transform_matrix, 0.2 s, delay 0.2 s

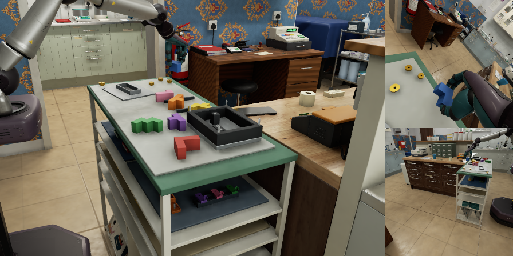R 702 219 992, 1 1 -100, 86 51 1, 41, tips 15 19 124, 24 75 125, 6 75 125, -10 43 56, -22 41 51. Base. Camera 288 -1141 1294, 32 86 -40, 94 -34 2
matrix: -0.512 0.859 0.006 0.702 0.859 0.512 0.006 0.219 0.002 0.008 -1.000 0.992; gripper: 0.041; thumb: 0.015 0.019 0.124; index: 0.024 0.075 0.125; middle: 0.006 0.075 0.125; ring: -0.010 0.043 0.056; little: -0.022 0.041 0.051
base: 0.000 0.000 0.000

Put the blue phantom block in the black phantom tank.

matrix: -0.513 0.859 0.006 0.701 0.859 0.512 0.006 0.221 0.002 0.009 -1.000 0.992; gripper: 0.026; thumb: 0.016 0.039 0.120; index: 0.022 0.065 0.124; middle: 0.006 0.064 0.122; ring: -0.011 0.043 0.056
base: 0.012 -0.024 0.000
